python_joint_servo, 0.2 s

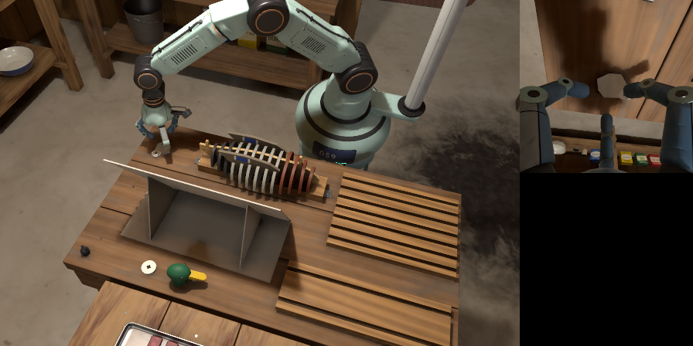R joints 61 39 82 10 55 -46, 260 -511 901, 0 -1 -100, 94 -35 0, 50, tips 0 -33 134, 28 16 134, -28 17 134. Torso joints 230. Base. Camera 1077 29 1882, -61 -17 -77, -29 96 2
arm.servo_j([1.072, 0.672, 1.427, 0.174, 0.964, -0.807])
arm.gripper.move(0.050)
arm.move_thumb(0.000, -0.033, 0.134)
arm.move_index(0.028, 0.016, 0.134)
arm.move_middle(-0.028, 0.017, 0.134)
torso.move(0.230)
base.move(0.000, 0.000, 0.000)

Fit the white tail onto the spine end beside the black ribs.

arm.servo_j([1.064, 0.680, 1.430, 0.174, 0.952, -0.793])
arm.gripper.move(0.049)
arm.move_index(0.028, 0.017, 0.134)
